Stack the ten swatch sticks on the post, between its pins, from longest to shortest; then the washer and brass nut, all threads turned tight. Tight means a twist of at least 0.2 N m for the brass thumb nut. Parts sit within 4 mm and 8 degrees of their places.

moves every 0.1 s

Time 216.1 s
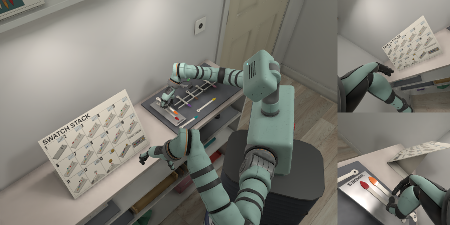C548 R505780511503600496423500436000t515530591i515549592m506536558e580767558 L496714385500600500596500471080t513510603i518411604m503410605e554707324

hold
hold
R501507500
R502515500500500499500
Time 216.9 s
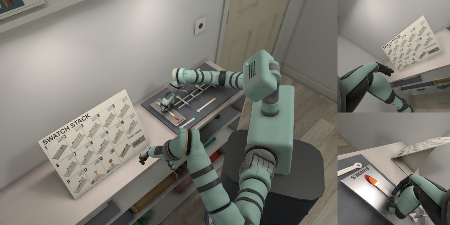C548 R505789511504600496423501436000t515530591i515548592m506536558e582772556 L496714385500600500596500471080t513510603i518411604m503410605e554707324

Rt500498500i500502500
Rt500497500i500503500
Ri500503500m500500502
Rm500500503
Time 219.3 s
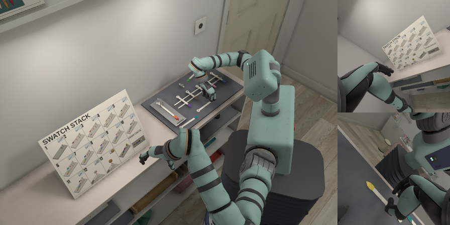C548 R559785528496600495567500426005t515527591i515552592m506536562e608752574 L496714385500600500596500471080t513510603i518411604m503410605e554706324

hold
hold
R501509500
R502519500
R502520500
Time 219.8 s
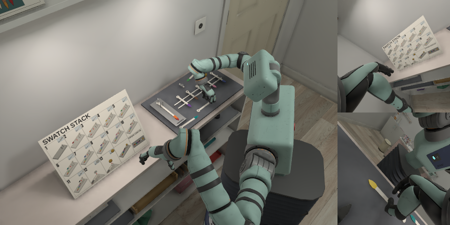C548 R559789528496600495567499426005t515527591i515552592m506536562e608755574 L496714385500600500596500471080t513510603i518411604m503410605e554707324

R501515500
R501508499
hold
hold
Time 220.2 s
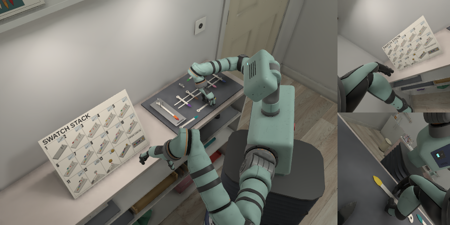C548 R559793527496600496567499426005t515527591i515552591m506536562e609758573 L496714385500600500596500471080t513510603i518411604m503410605e554706324

Rt500503500i500498501
Rt500505500i500496501
hold
Rt499504500i500495500
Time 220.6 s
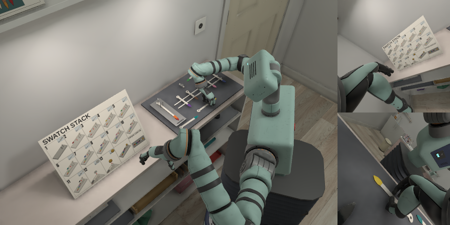C548 R560793527496600496567499426000t515530591i515549592m506536562e609758573 L497714384500600500596500471080t513510603i518411604m503410605e554706324

Rt500499500i500499500
Rt500501499i500498499m500500499
Rm500500498
R500500501t500502499i500497499m500500497
hold
Rm500500498
Rm500500498
R501498501
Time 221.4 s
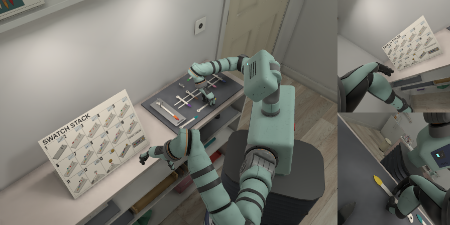C548 R559793527496600496567499426000t515530590i515549592m506536558e609758573 L496714385500600500596500471080t513510603i518411604m503410605e554706324

R501489501
R500477500
R500465499500501501500
R498460498500502500500e493450510
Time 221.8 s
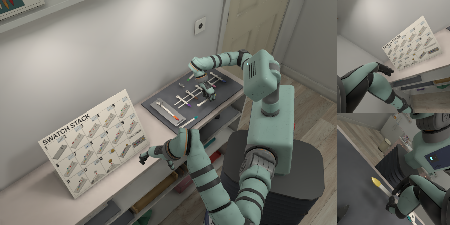C548 R559782527495600496567500426000t515530591i515549592m506536557e608751575 L496714385500600500596500471080t513510603i518411604m503410605e554706324

R491466497500508499500e492451508
R483475495500515500500e492475502
R479486494500518500500e489496498
R479494494500519500500
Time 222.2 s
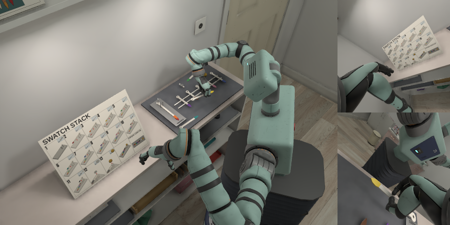C548 R551774525496600498549500413000t515530591i515549592m506536557e604738576 L496714385500600500596500471080t513510603i518411604m503410605e554706324

R479498494500519500500
R479499493500519500500
R479499493500519500500
R478499493500518500500
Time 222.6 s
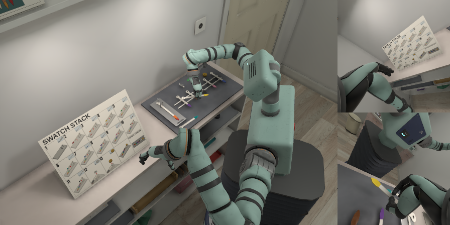C548 R541773522497600499522500402000t515530591i515549592m506536557e600741575 L496714385500600500596500471080t513510603i518411604m503410605e554706324

R478500493500518500500
R479500493500519500500
R479500493500519500500
R479499494500519500500
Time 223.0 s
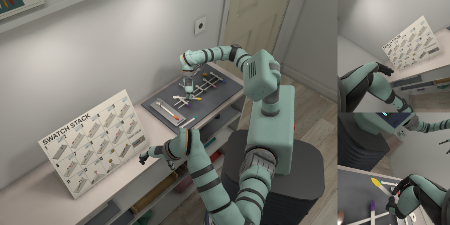C548 R531774520498600500494500400000t515530591i515548592m506536557e596742574 L496714385500600500596500471080t513510603i518411604m503410605e554706324

R479499493500519500500
R478500493500519501500
R478500493500519501500
R479499493500519500500
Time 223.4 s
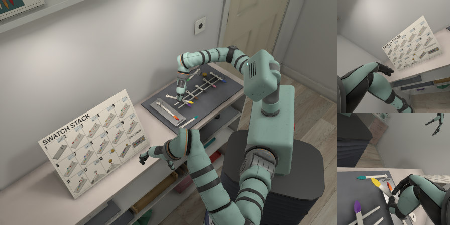C548 R521774517499600500466500406000t515530591i515548592m506536557e591743572 L496714385500600500596500471080t513510603i518411604m503410605e554707324

R479499493500519500500
R479499494500519500500
R479499494500518500500
R479500493500518500500
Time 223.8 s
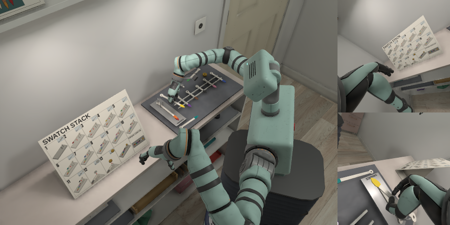C548 R511774514500600501441501419000t515530591i515548592m506536557e586743570 L496714385500600500596500471080t513510603i518411604m503410605e554707324

R479500493500519501500
R481499494500517501500
R489498497500510501500
R497499499
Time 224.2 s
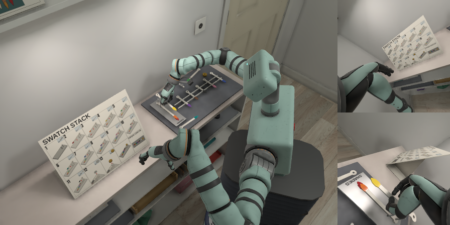C548 R504774512500600500426500433000t515530591i515548592m506536557e581743568 L496714385500600500596500471080t513510603i518411604m503410605e554707324

R501499500
hold
hold
hold
R501504500497501497500
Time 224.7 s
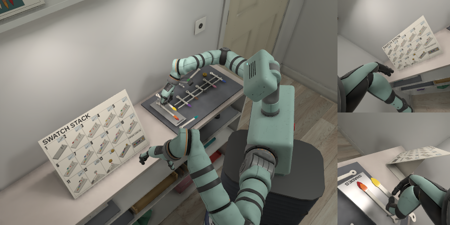C548 R504774512500600500426500433000t515530591i515548592m506536557e581743568 L496714385500600500596500471080t513510603i518411604m503410605e554707324

R502508501494502495500
R502507501
R501504501499501499500
R501503500
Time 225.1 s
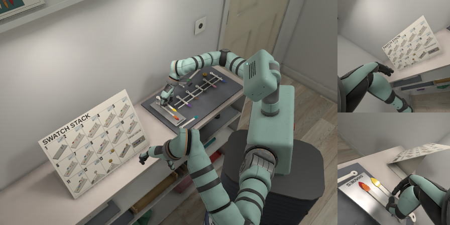C548 R505778512504600495425500434000t515530591i515548592m506536557e582745568 L496714385500600500596500471080t513510603i518411604m503410605e554707324

R501504500
R501504500
R501503500
R502502500
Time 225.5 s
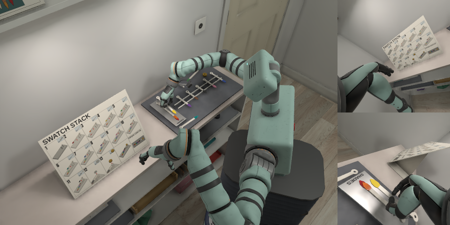C548 R505780512504600495425500434000t515530591i515548592m506536557e582746567 L496714385500600500596500471080t513510603i518411604m503410605e554707324

hold
hold
R501498500
hold
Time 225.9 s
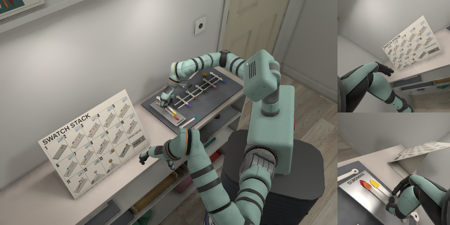C548 R505780512504600495425500434000t515530591i515548592m506536557e582746567 L496714385500600500596500471080t513510603i518411604m503410605e554707324

hold
R501494500
R501489500
hold
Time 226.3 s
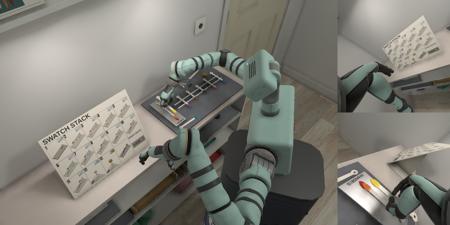C548 R505778512504600495425500434000t515530591i515548592m506536557e582745568 L496714385500600500596500471080t513510603i518411604m503410605e554707324

R501496500
hold
hold
hold
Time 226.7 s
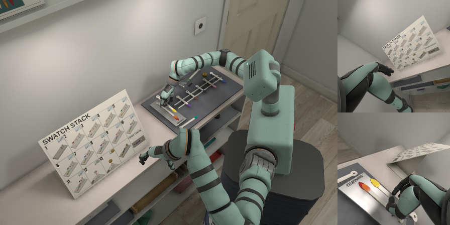C548 R505778512504600495425500434000t515530591i515548592m506536557e581745568 L496714385500600500596500471080t513510603i518411604m503410605e554707324

R501497500498499498500
R501496500496499496500
R501499500
R501502501
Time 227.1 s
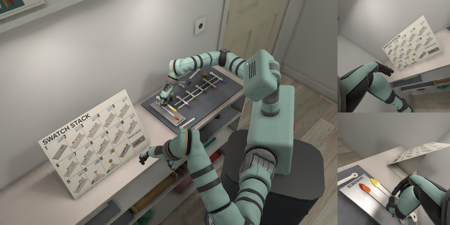C548 R505778512508599491425500434000t515530591i515548592m506536557e581745567 L496714385500600500596500471080t513510603i518411604m503410605e554707324

R501503501
R501503500
R501504500
R501504500
